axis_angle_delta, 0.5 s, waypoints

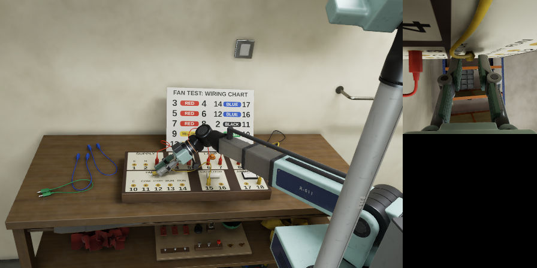R 584 528 71, -15 80 -59, -98 -19 0, 23. Base. Camera -560 622 884, 85 -18 -49, -16 -98 9

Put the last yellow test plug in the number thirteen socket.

position: -0.1 0.5 -0.4; rotation: -0.32 -0.79 -0.52 0.1; gripper: 0.0
